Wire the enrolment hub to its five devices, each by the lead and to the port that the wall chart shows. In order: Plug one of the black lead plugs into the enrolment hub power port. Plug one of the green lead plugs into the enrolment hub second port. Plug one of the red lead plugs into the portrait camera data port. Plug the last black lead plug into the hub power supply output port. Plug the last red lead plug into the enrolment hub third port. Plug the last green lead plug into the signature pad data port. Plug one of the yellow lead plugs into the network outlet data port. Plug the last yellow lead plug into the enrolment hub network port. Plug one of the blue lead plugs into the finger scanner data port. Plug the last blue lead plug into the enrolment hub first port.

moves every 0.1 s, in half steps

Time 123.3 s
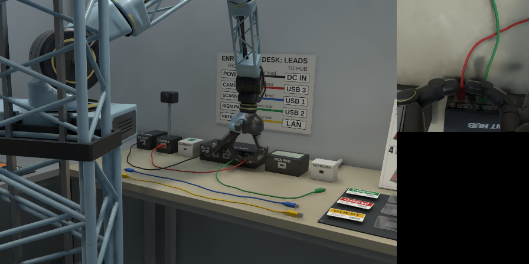C510 R542589614497600502411496545008t500482658i530626656m500513661r470623659e517431544

Rr500506494
hold
Rt500514492m500477485r500501499
R505496513t500505498m500491496r500501499
R503496508t500499500m500499500r500501500
R500498504m500501500r500501499
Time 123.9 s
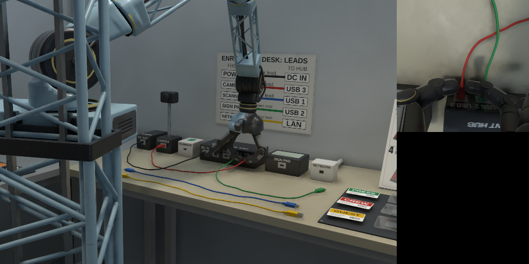C510 R542589614497600503411496544008t500481658i530626656m500513661r470621660e517431544

R499498502t500499500
R498500499t500498500m500501500r500499501
R497500497t500496500m500503500r500500501
Rt500493500m500509499
Rt500492500i500499501m500510499r500502498
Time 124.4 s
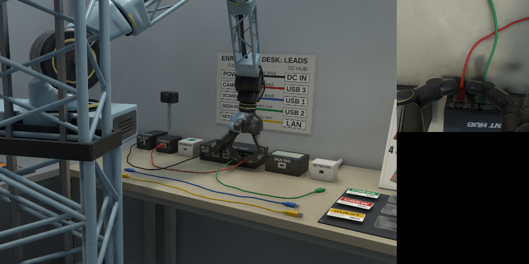C510 R541589614497600503411496545016t500478658i530626656m500517661r470622659e517430543

Rt500495500r500501499
Rt500498500r500500499
Rm500501500
R499492497t500501500r500501499
R498484495r500506495
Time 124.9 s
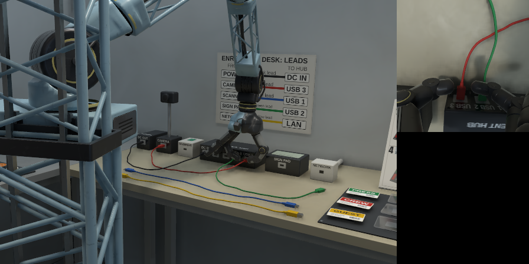C510 R541588614497600503411496546028t500473658i530625657m500524660r470618662e517430543

R497468492r500508493
R497456486500502500500r500506495
R516454468500506500500e499468458
R538464447500510500500
R561482430502514501500
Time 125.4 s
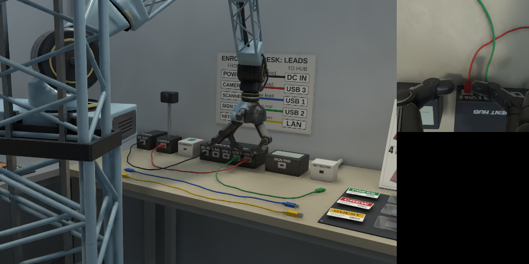C510 R543579609497600503412496548027t500474658i530625657m500524660r470625657e516422535

R573494422502518501500
R579502419503518499500
R579504419501518498500
R579506419501518498500
R578508420501518498500
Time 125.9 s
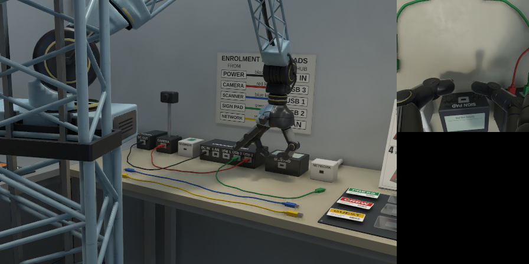C510 R565578586499600505422496562027t500474658i530625657m500524660r470625657e522422520

R579512419501518498500
R578514420502518496500
R574516425502516496500
R564518432501514498500
R550524445501510498500
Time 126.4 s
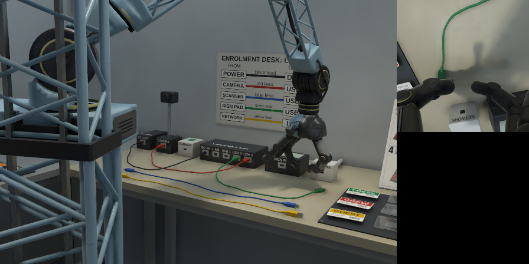C510 R583582568501600506431496573027t500474658i530625657m500524660r470625657e529426509

R537528459
R522526475
R515518485
hold
hold
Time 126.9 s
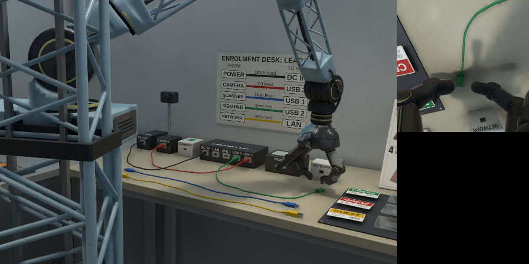C510 R591588559502600507434496575027t500474658i530625657m500524660r470625657e533431505

R500500500500500500500
hold
hold
R498508499500502500500
R498518499500504500500
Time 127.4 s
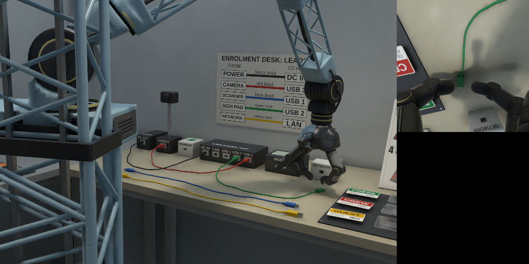C510 R591588559502600507434496575027t500474658i530625657m500524660r470625657e533431505

R499528497500504500500
R500530496500504500500
R499528497
R498524499500502500500
R498518499
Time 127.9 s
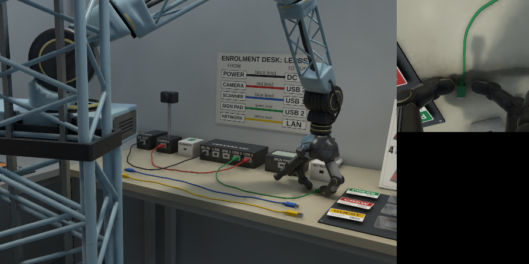C510 R591595559502600507436496577027t500474658i530625657m500524660r470625657e536436507

R500510500
hold
Rt500499501
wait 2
Rt500502501m500496500
Rt500504501m500495500
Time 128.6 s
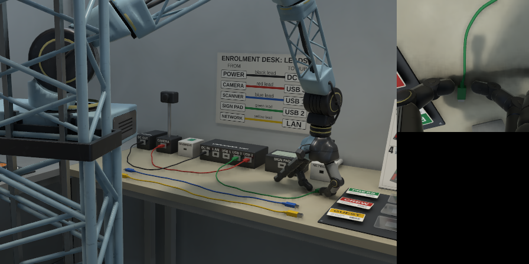C510 R591597559502600506437496577027t500474657i530625657m500524660r470625657e536436508

Rm500495500
Rm500495500
Rt500503501m500495500
Rm500495500
Rt500503501m500495500
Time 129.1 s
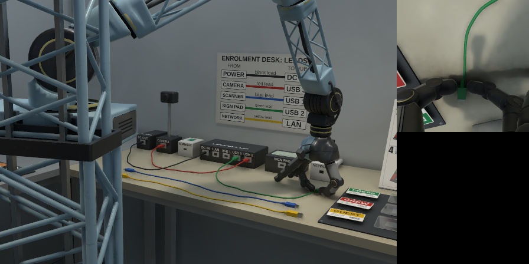C510 R591597559502600506437496577015t500478657i530625657m500517660r470625657e536436508

Rt500503501m500495500
Rt500500501m500499500
Rt500505497i500498502m500490494r500498502
R497506501t500512493i500494505m500480487r500495505
Rt500517490i500491508m500472480r500492507
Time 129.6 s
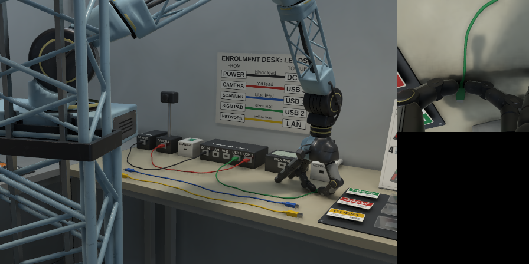C510 R591597559502600506437496577009t500480657i530622660m500513659r470622659e536436508

Ri500492507m500474481r500492507
Rt500518490i500492506m500472481r500492506
Ri500492506r500491506
Ri500492506r500493505
Ri500493505r500492505
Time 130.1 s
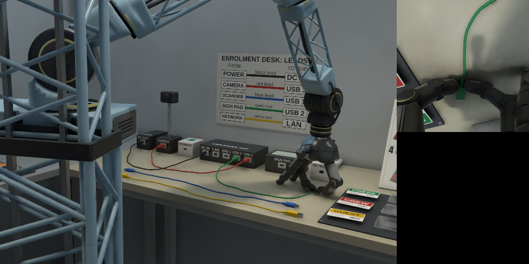C510 R591596559501600507437495577009t500481657i530614666m500512660r470611668e536436507

Rt500518489m500472480r500492505
hold
Ri500510491r500513490
Ri500513488r500516487
Ri500514488r500516487
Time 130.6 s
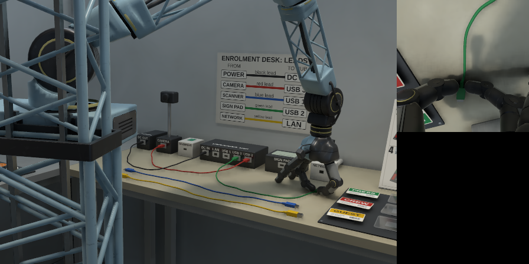C510 R591596559501600507437495577009t500481657i530622659m500513660r470620661e537436506

Ri500501499r500510491
Ri500494505r500503498
Ri500495505r500500501
Ri500496504r500499501
hold
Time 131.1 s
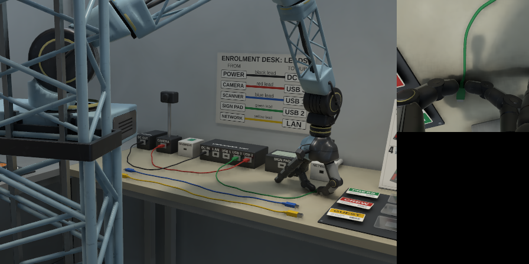C510 R591596559502600507437496577009t500481657i530621661m500513660r470624658e536436507

hold
hold
R499498497
R499486497
R500466500
R498446504
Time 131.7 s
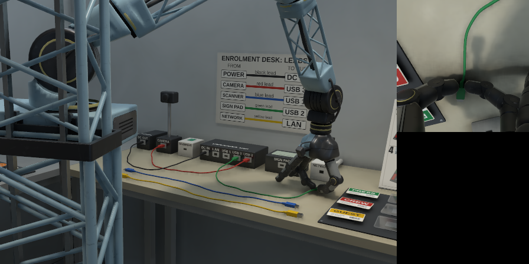C510 R591593559502600507437496577008t500481657i530618663m500513660r470622660e535434507

R489430510500496500500
R477426523500490500500
R451446548501480503500
R428474576500470504500
R417498586500466504500
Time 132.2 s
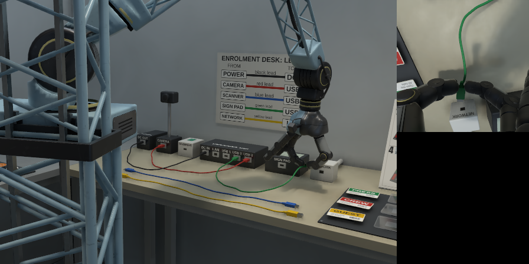C510 R581579568500600507427495568008t500481657i530618663m500513660r470622660e528424507

R415508585500466504500
R425518577500470504500
R440526572500474504500
R468534560501482503500
R493534547502492501500
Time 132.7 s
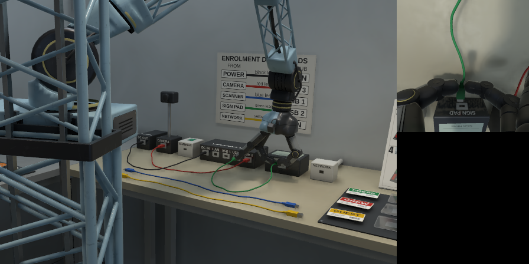C510 R564583587495600506412493548008t500481657i530618663m500513660r470622660e527428519

R505528528502498501500
R506516516
R504506506
hold
hold
